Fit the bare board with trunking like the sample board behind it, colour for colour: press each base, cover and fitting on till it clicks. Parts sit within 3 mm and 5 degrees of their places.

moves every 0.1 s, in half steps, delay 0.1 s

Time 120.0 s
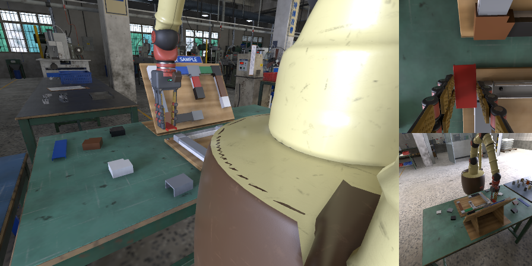C521 R472557423499600499582501557035e504405367

R626496528501502498500
R626500528
R627502531502502496500
R627506531502502496500
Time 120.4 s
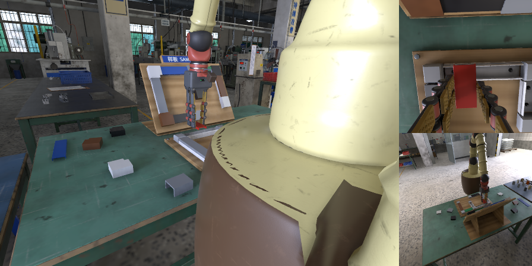C521 R499558429498600499583502556035e518403371

R623510529501502498500
R612512526501502498500
R594510522
R560506513502502496500
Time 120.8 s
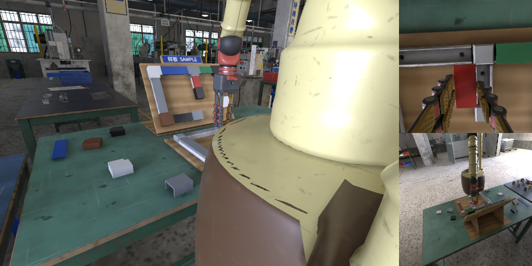C521 R524560435498600499583502555035e531404375

R530502507
R510498502
hold
hold
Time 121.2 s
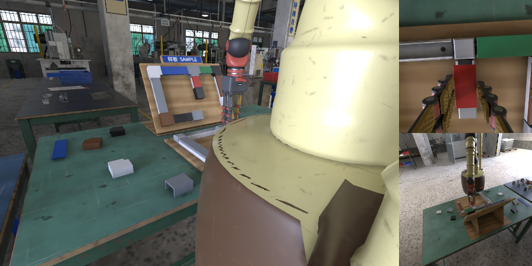C521 R530561436500600500584500554035e535406377

hold
hold
R497498496
hold
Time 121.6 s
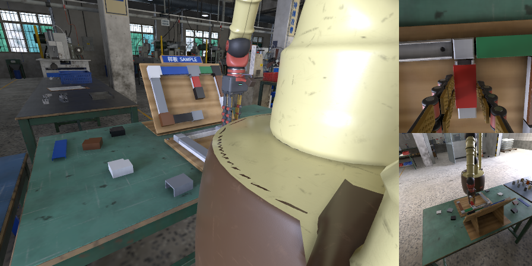C521 R530561436500600500584500554035e535406377

hold
hold
R500502500500498500500
R501510503
R502516501500498500500
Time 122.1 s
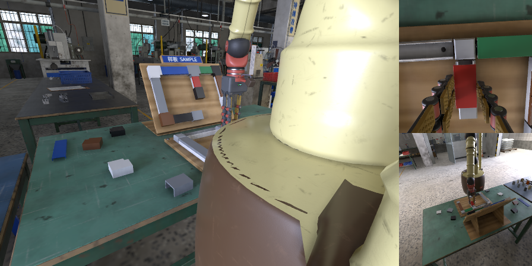C521 R530562436500600500584500555035e535406377

R501516498
R500516496
R500516496
R500514496
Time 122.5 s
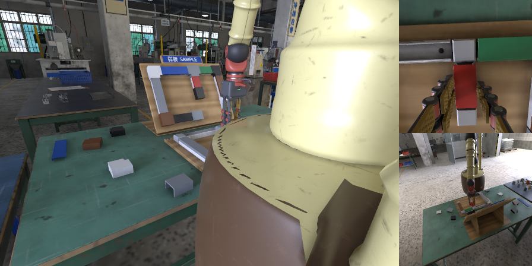C521 R530566437500600500583500556035e535409380

R500516496
R500520496
R500522496
hold
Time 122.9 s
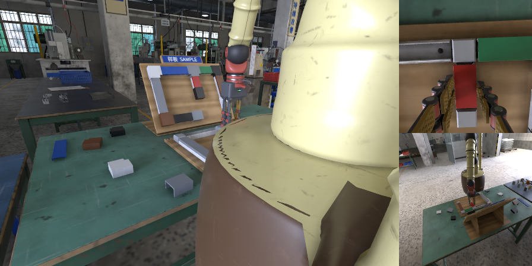C521 R530567437500600500583500556035e535410381

hold
R500510496
R499502497500500500517
R499500497
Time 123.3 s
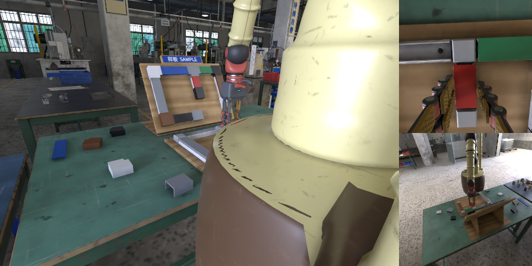C521 R530567437500600500583500556035e534410381

hold
hold
hold
hold
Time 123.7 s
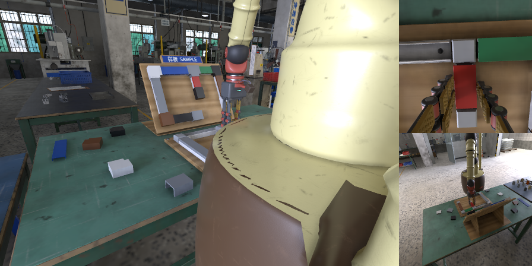C521 R530567437500600500583500556038e534410381

hold
hold
hold
hold
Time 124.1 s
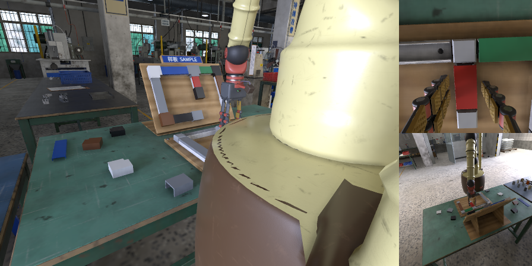C521 R530567437500600500583500556052e534410380

R499486497
R497472496
R483454494
R461448488
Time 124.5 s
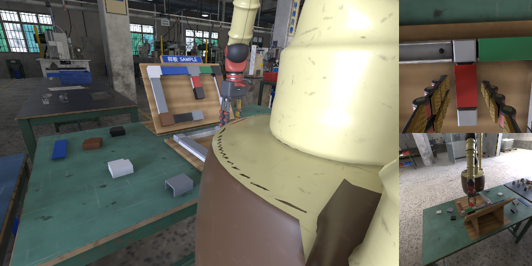C521 R530565437500600500583500556052e534408379

R427460481
R399482475
R381494471499502502500
R375496470
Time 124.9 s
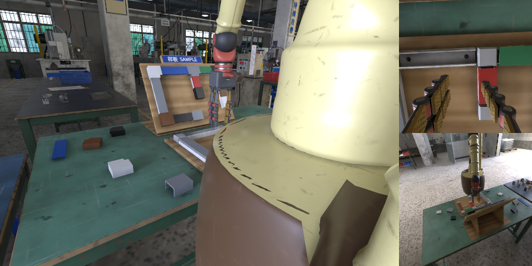C521 R515557434500600500583500556052e527403373

R375496470
R374496467499502502500
R374498467
R374498467
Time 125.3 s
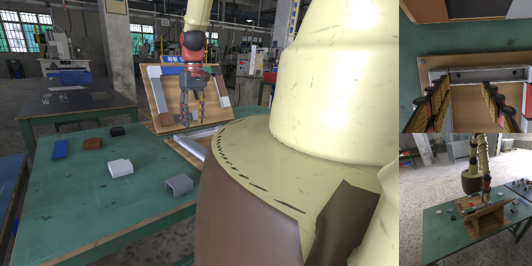C521 R489557428501600500584500554052e513404370

R374498467
R373496469501502503500
R373496469
R373496469
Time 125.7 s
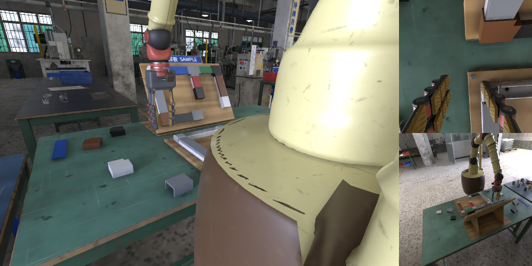C521 R461557421501600500585499553052e499406366

R375498470
R375498470498502504500
R375498470
R375496470
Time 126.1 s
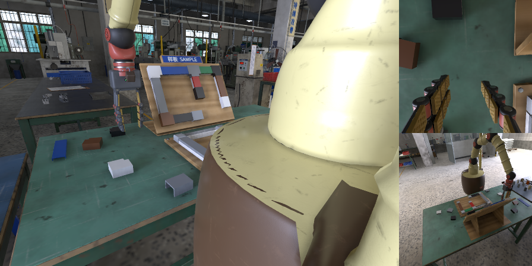C521 R434557415501600500585499553052e485411363

R375500470
R375502470501502503500
R375508470
R379512472
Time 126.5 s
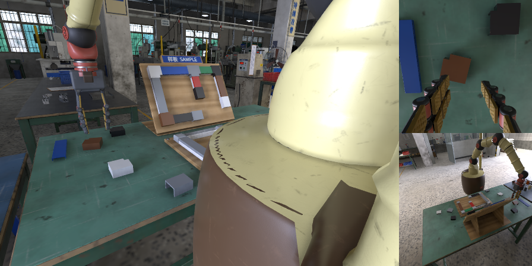C521 R407557409501600500586499552052e471420360

R392516476499502502500
R410516480
R444510487
R474502494
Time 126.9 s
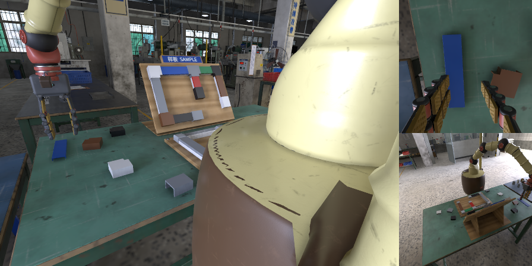C521 R383561403501600500586499551052e458433357

R494496499
hold
hold
hold
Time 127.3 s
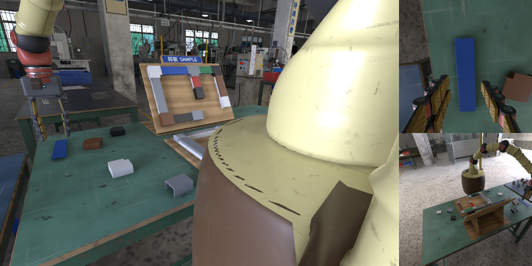C521 R379562402500600500586500551052e456435357

hold
hold
R504496500
R506496501
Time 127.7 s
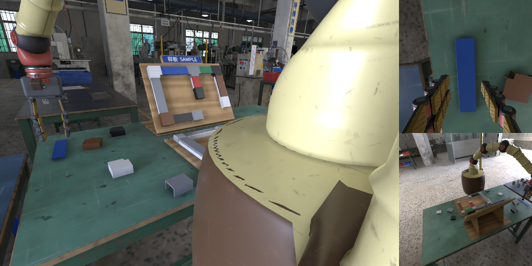C521 R379562402500600500586500551052e456435357

hold
hold
hold
R503510499
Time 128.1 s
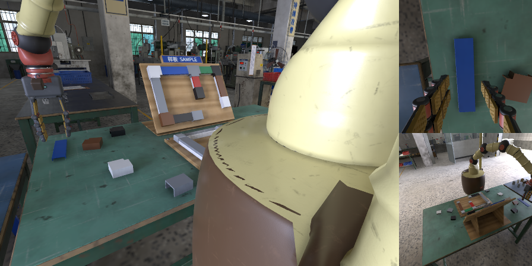C521 R380562403500600500586500551052e456435357

R504524497
R506536496
R505540498
R505534498
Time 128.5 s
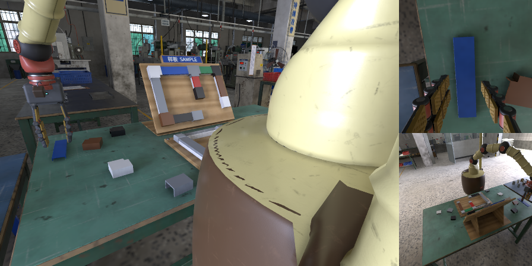C521 R380568402500600500586500551052e455438357

R502520501
R502506501
hold
hold
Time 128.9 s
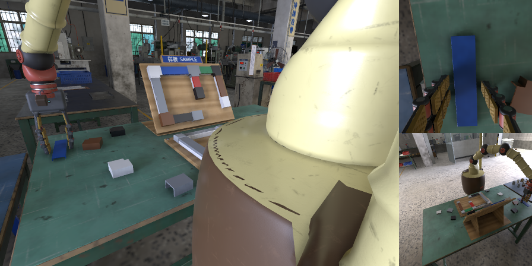C521 R380573402500600500586500551052e454442358

R503496499500500500460
R503496499500500500460
R503496499499500502460
hold
R504496500500500500460
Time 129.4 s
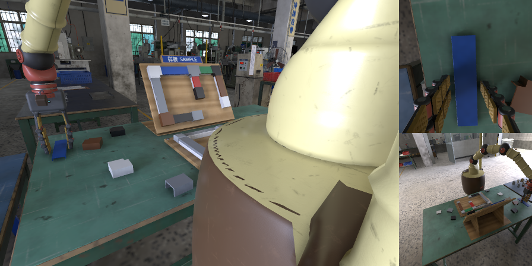C521 R380573402500600500586501551047e454442358

R504496502500500500460
R503496499500500500464
hold
R503496499
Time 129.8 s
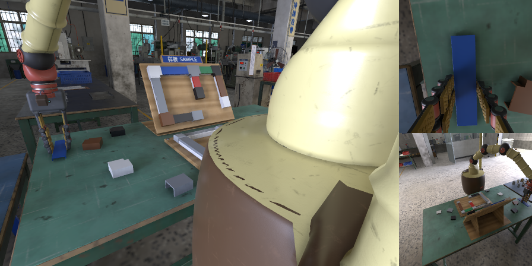C521 R380573402500600500586500551035e454442358

hold
hold
hold
R503484499
R504466500
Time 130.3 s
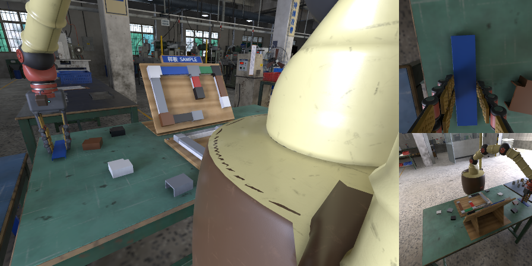C521 R380573402500600500586500551035e454442358

R511436501502502501500
R526420501500508500500
R557430500500520500500
R591458503498530499500
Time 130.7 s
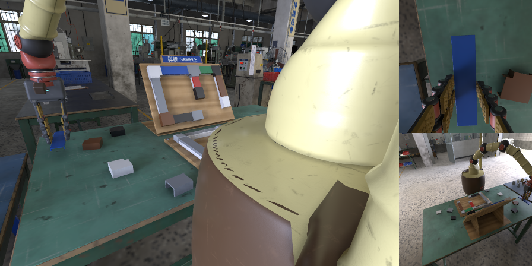C521 R382562402499600501587500549035e458432357

R617482504498538499500
R630492506498544499500
R637498505499546497500
R638498507499546497500
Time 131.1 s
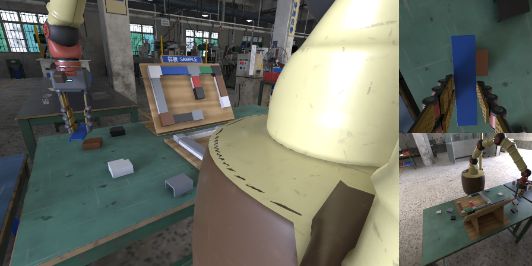C521 R405557403499600500597501524035e471418356

R635498513499546497500
R635498519499548497500
R635498528501548498500
R634498534501546498500
